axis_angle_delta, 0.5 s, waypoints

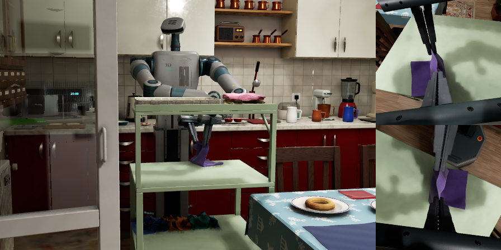R 564 81 924, -14 -14 -98, -30 95 -9, 3. L 478 45 926, 65 13 -74, 29 -95 9, 2. Base. Camera 2793 -467 1301, -97 20 -12, 20 98 1

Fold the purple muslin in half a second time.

right position: -1.2 3.2 -2.3; rotation: -0.92 -0.32 0.22 5.2; gripper: 0.1
left position: -1.2 3.2 -2.3; rotation: -0.94 -0.28 0.21 5.0; gripper: 0.0
base: 0.0 0.0 0.0
